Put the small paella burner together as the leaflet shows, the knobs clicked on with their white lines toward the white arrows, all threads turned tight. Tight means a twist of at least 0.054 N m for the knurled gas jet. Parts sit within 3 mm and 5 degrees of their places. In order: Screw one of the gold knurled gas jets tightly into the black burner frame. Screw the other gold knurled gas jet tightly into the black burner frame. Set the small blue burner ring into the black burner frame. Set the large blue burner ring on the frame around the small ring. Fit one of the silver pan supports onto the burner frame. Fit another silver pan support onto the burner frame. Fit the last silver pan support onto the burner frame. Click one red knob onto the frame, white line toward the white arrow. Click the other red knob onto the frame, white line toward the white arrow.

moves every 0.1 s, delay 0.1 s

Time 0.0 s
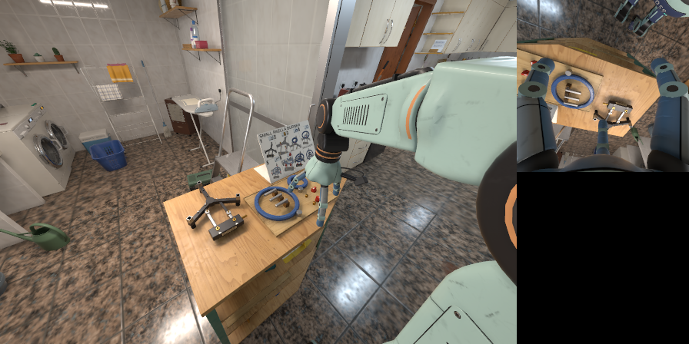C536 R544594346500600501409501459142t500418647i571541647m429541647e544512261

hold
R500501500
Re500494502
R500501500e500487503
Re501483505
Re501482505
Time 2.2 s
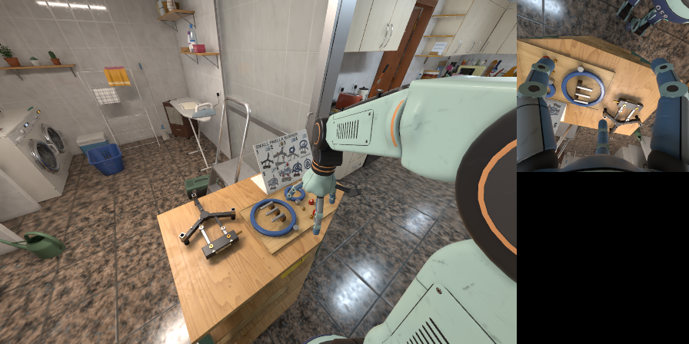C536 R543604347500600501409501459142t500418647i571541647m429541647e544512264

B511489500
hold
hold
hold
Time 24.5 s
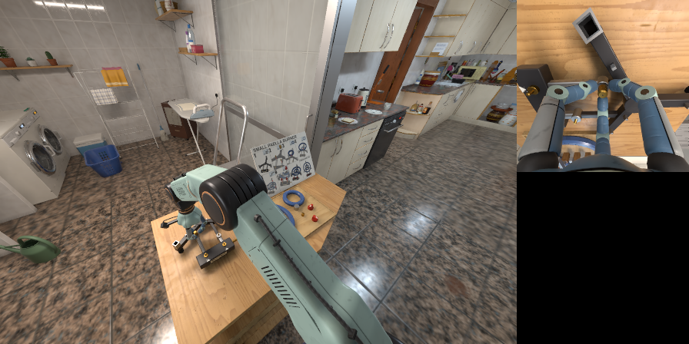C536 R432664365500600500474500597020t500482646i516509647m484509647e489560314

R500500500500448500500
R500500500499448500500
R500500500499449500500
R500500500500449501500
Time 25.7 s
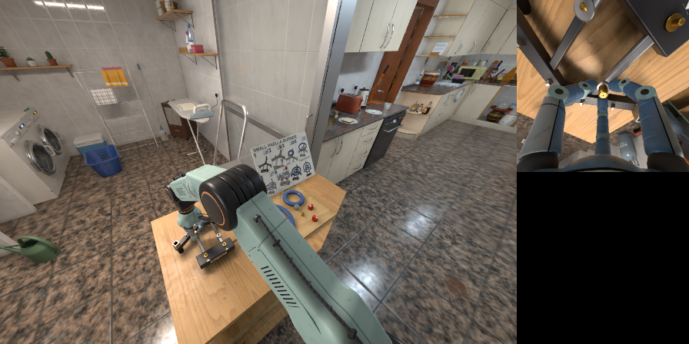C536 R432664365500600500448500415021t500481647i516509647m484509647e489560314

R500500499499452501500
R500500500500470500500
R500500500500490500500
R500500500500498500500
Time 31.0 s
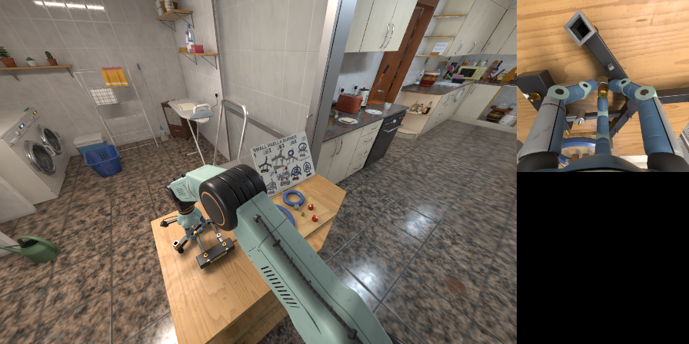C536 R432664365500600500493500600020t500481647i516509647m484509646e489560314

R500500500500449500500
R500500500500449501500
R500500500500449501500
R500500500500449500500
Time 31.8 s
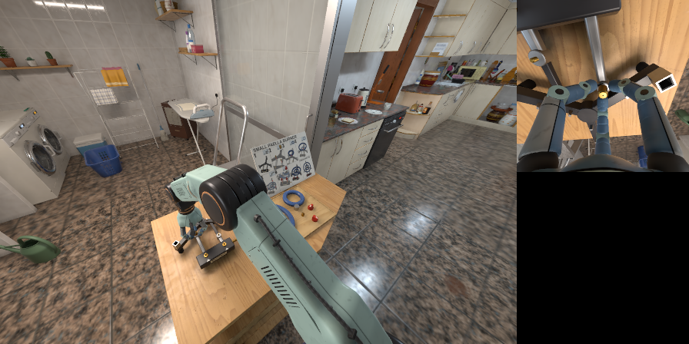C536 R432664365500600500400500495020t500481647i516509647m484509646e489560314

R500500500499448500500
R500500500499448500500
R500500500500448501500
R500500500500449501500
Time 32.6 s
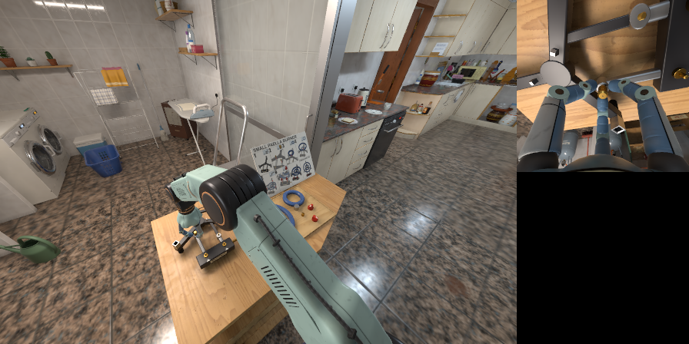C536 R432664365500600500491500400020t500481647i516509647m484509646e489560314

hold
R500500500500502500500t500506500i495497500m504498501
R500500500500504500500
R500500500500509500500t500506500i495497500m505498500
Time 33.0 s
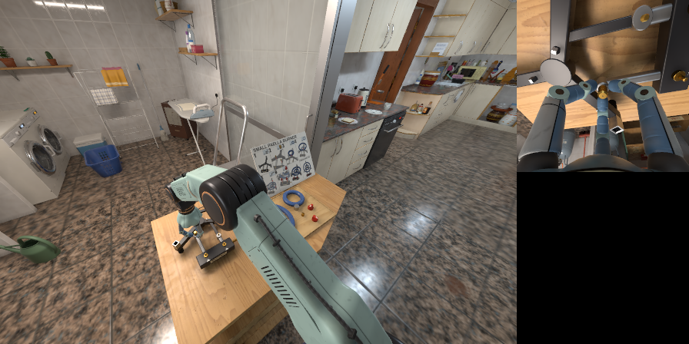C536 R432664365500600500490500401019t500483647i515509647m485508647e489560314

R500500500500516500500t500504499i495497499m506497499
R500500500500530500500i496498498m504497498
R500500500500543500500t500508496i490495494m509494494
R500500500500549499500t500512494i485492491m514491491
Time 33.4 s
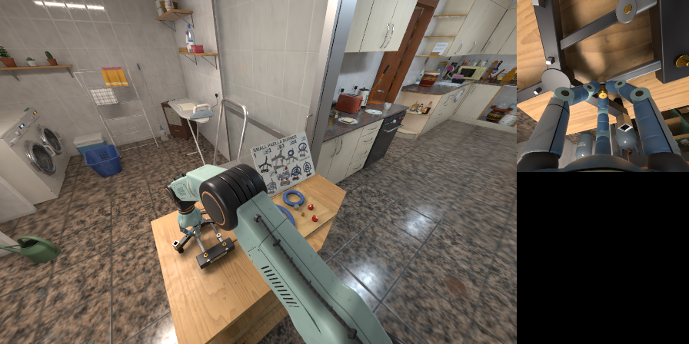C536 R432664365500600500463500407011t500487647i512507647m488507648e489560314

R500500500500551499500t500513493i484491490m515490490
R500500500500551500500
R500500500500550500500i484493491
R500500501500550499500m514489491
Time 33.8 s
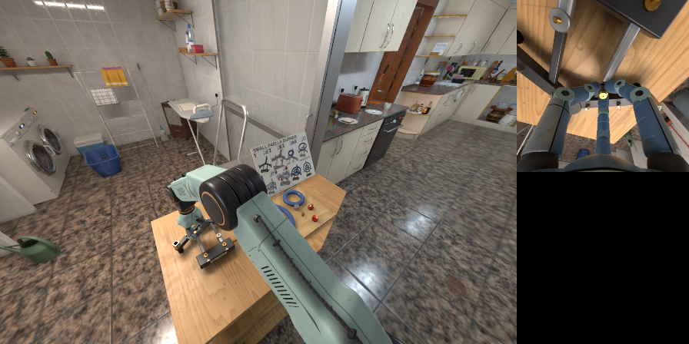C536 R432664365500600500406500466009t500488647i511505647m489508647e489560314

R500500501500551499500
R500499500500551500500
R500499501500550500500
R500500501500550499500i483494491m514488491
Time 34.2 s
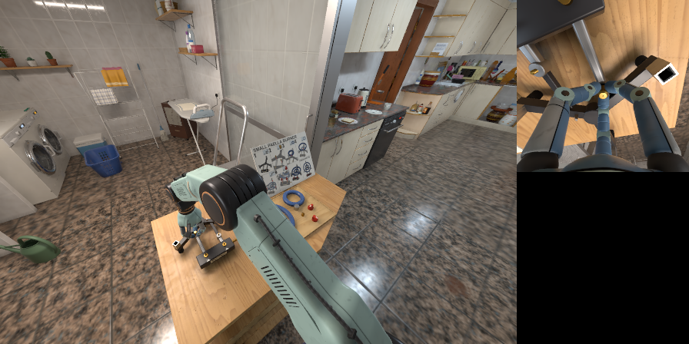C536 R432664365500600500405500531009t500488647i511505647m489508647e489560314

R500500501500550499500
R500500501500551499500
R501500501500551500500
R501500500501551500500
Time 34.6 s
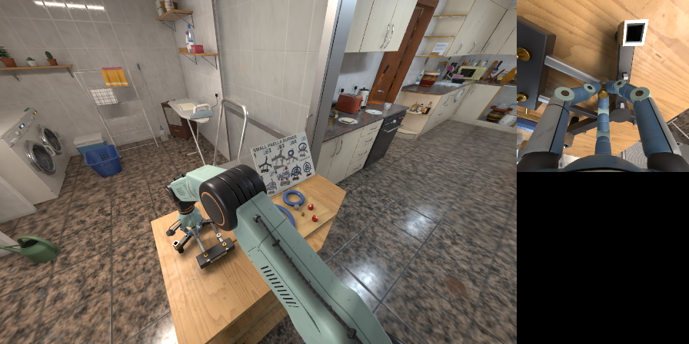C536 R432664365500600500453500588009t500488647i511506647m489507647e488560314

R501500500500551499500
R501500500500551499500i483495491m513488491
R501500501500549500500
R501500500500537500500
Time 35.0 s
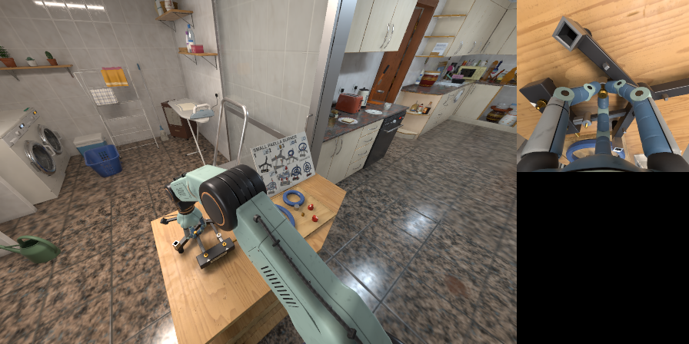C536 R432664365500600500536500593009t500488647i511506647m489507647e489560314

R501500500500526500500
R500500500500521500500
R500500500500519500500t500511494i484496491m510487492
R500500500500515500500t500512493i482495490m511486491
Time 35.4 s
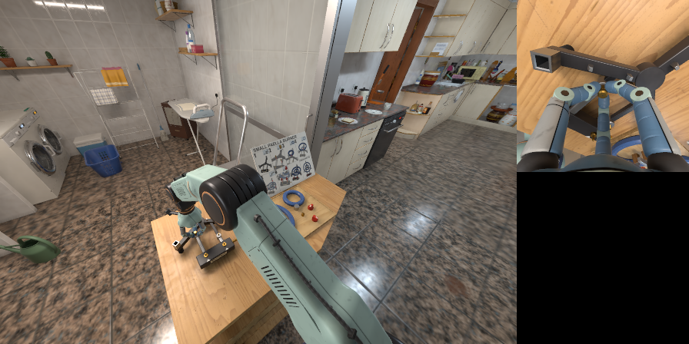C536 R432665365500600500567500574009t500488647i511506647m490508647e489560314

R500500500500510500500i482496490
R500500500500507499500
R500500500500500500500t501512494m510485491
hold
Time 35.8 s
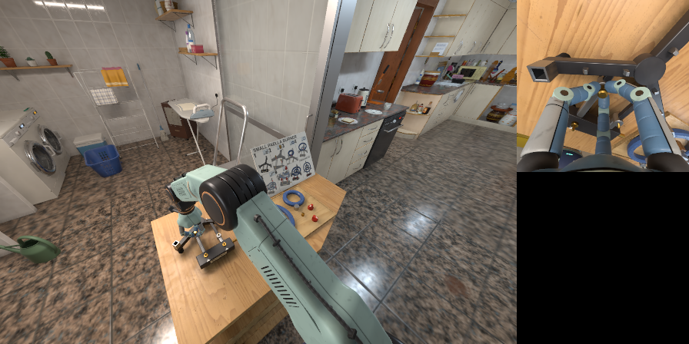C536 R432665365500600500579500562009t500487646i511505646m490508647e488560314

hold
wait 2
R500498500t501512494i483495491m511488491
R500489500t500506497i491499496m505493496
R503478501t500499500i501500500m499500500
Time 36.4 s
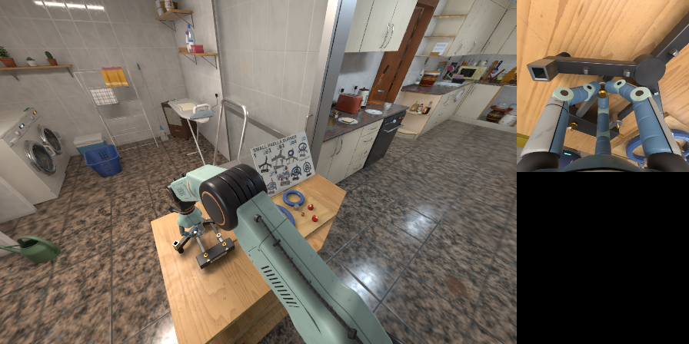C536 R432664365500600500577500564009t500487647i511505646m490507646e489560314

R517470504500501500500t500498500i502500500m498501500
R534473508t500496500i506501500m496504500
R546486513500502500500t500493500i507504500m493505500
R552495515500503500500m495503500
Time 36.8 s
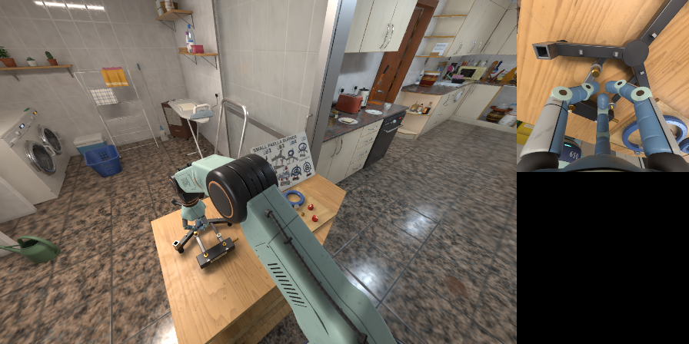C536 R439654367499600500577500563013t500485647i512506646m488507646e495552313

R554499514499503500500
R555500514499503499500
R556500515500504499500
R555500515500504499500
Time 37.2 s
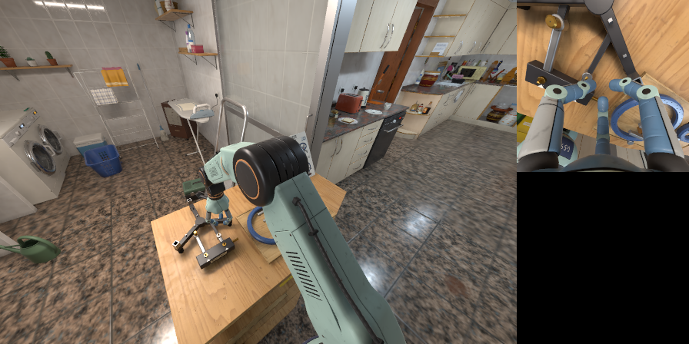C536 R466653374499600500581501559024t500480646i518510646m483510646e510542315

R555500514500504499500
R554500514500504500500
R555500515500504500500
R555500515500504499500
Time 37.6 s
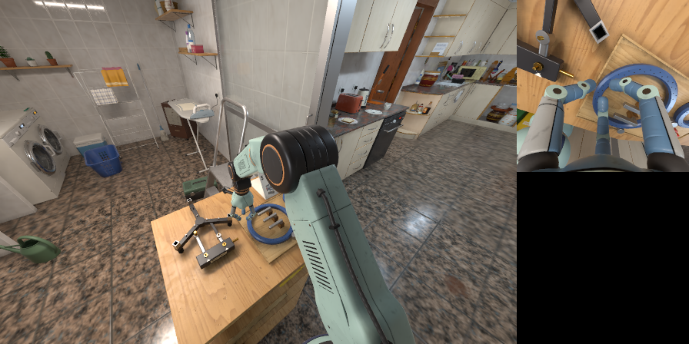C536 R490653381499600500584501554024t500480646i518510646m483510646e521539317

R554500515500504499500
R554500515500504499500
R554500515500504499500
R555500515500504499500
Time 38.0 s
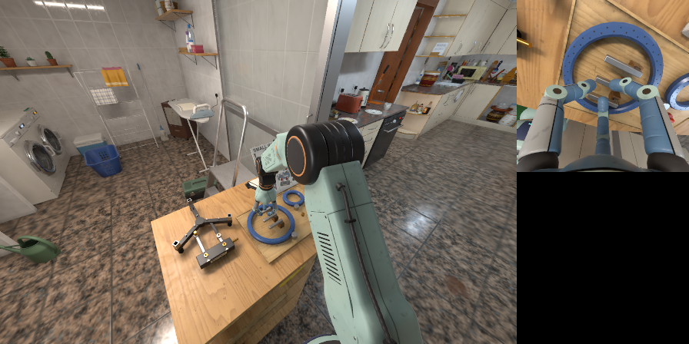C536 R514653387499600500587501549024t500480646i518510646m483510646e532538320

R555500515501503500500
R555500515501503500500
R555502515500503499500
R553505515500504499500
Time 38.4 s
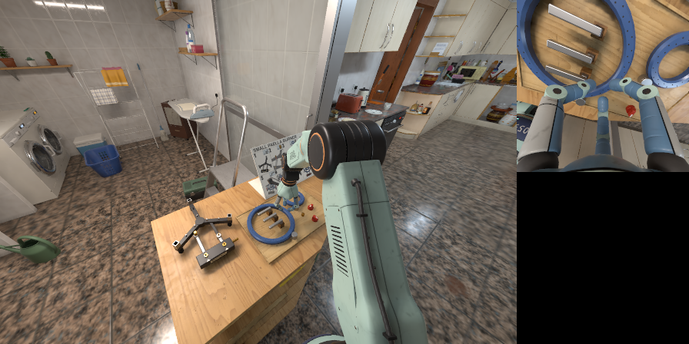C536 R538653394499600500590501544024t500480646i518510646m483510646e542540324

R546516513500503499500
R536526510500502499500
R521529506
R508524502500501500500
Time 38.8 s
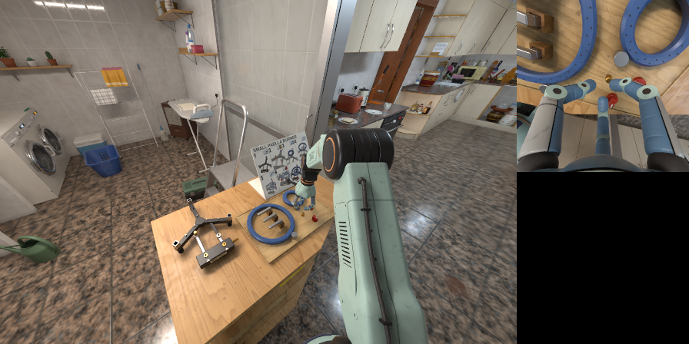C536 R556661399500600499591501541024t500480646i518510646m483510646e549548330

R502514500
hold
hold
hold
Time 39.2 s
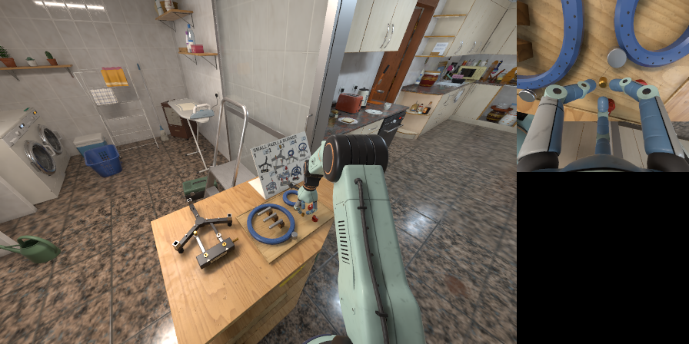C536 R558666399500600499592501540024t500480646i518510646m483510646e550549332

R500509500501504499500
R501517499500507499500
R501517499500505500500
R501511500
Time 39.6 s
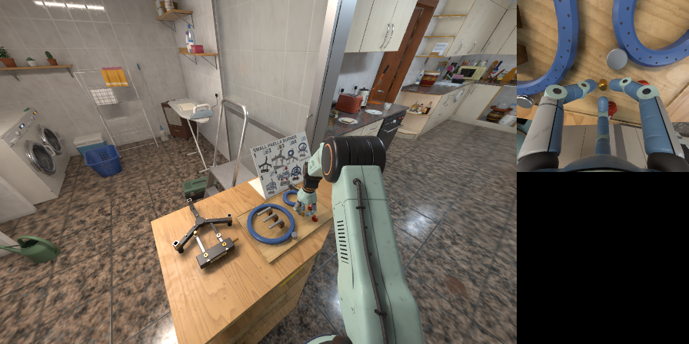C536 R558671399500600499594500534024t500480646i518510646m483510646e550552334

R501506499
hold
R500500500
hold
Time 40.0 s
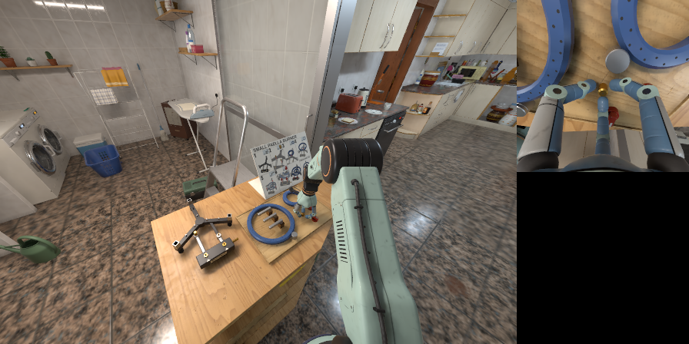C536 R558673399500600500594500534024t500480646i518510646m483510646e550553334

Rt500505500i496498500m504498500
hold
Rt500505500m504497500
Rt500505500i496498500m504497500
Rt500505500i496498500m504497500
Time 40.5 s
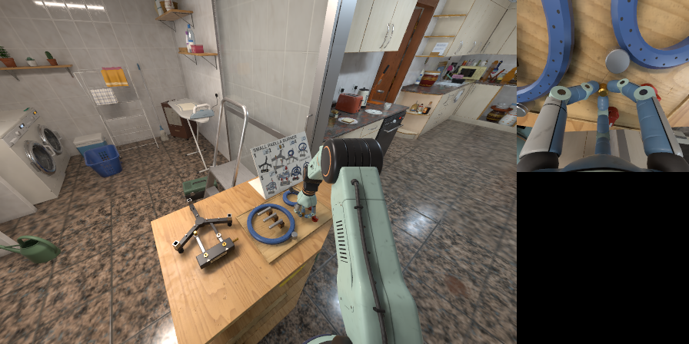C536 R558673399500600500594500534015t500485647i514508646m487508646e550553334

Rt500501500i498499500m504498500
Rt500501499m501499499
Rt500505497i494496496m506497496
Rt500510496i489494494m510494494
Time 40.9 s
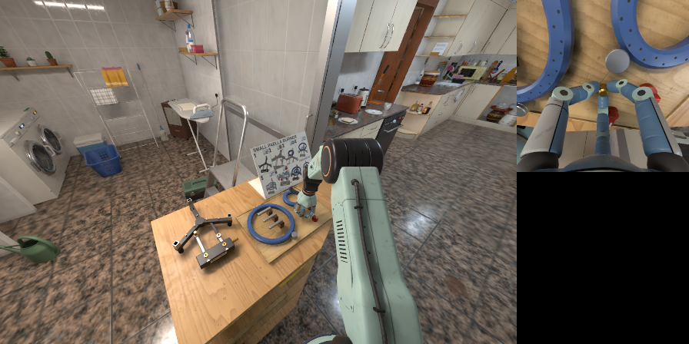C536 R558673399500600500594500534012t500486647i513507647m489506647e550553334

Rt500512495i486492492m513493493
hold
Rt500510495m512493493
hold
hold
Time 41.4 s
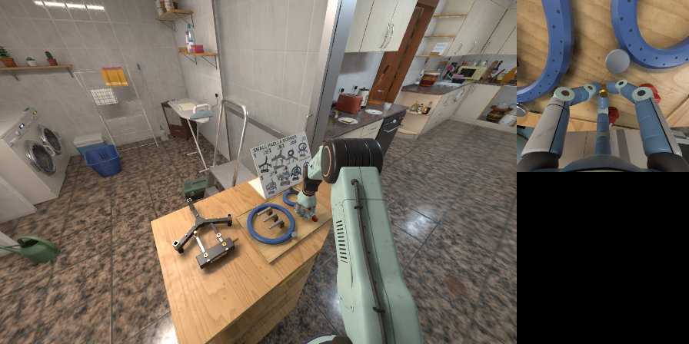C536 R558673399500600500594500534009t500489646i512507646m490506646e550553334

R500488500
R499474500500498500500
R495461498500487500500
R489456496500473500500
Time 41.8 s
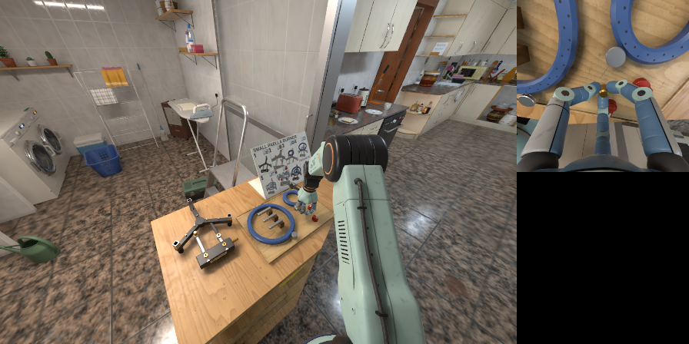C536 R558666399500600500593500537009t500489646i512507646m490506646e550550332

R478463493500463500500
R468478489499458500500
R462490487499455500500
R463497488500455501500
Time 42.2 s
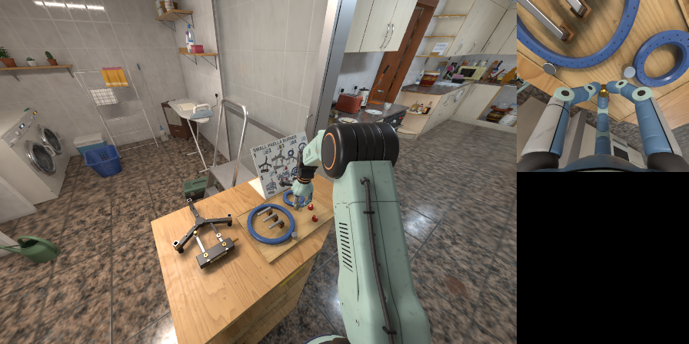C536 R545652395501600500551499586009t500489646i512507646m490506646e543539323

R465499488500455501500
R467500489499455500500
R468500490499456500500
R468500489500456501500
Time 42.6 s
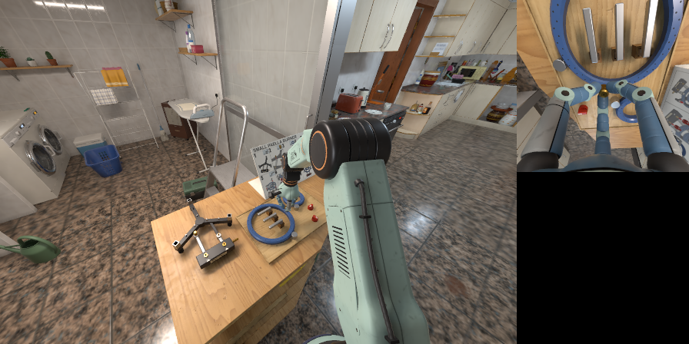C536 R532652390501600500494500600009t500489646i512507646m490506646e538537321

R469500489500455501500
R470500489500455501500
R470500490499455501500
R470500490499456501500i487491492m512494493
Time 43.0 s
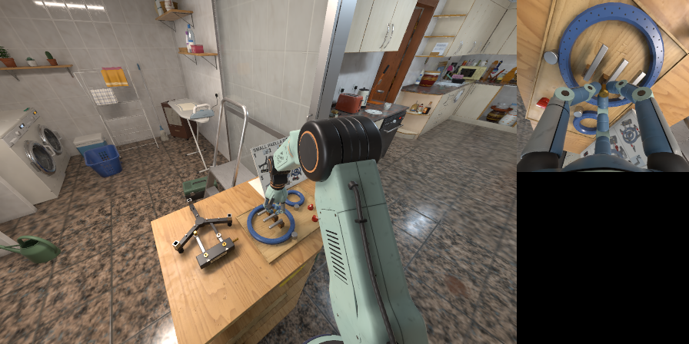C536 R516652385500600500426500568009t500489646i512507646m490506646e531536317

R471500490500456500500
R471500490500455500500
R470499490500455501500
R470500490500456501500
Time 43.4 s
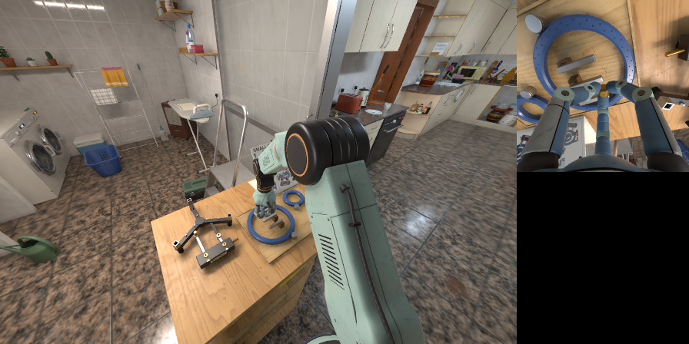C536 R503652380500600500400500507009t500489646i512507646m490506646e526536315

R470500490500456501500
R470500490500456501500
R469500490500456501500
R469500489500455500500
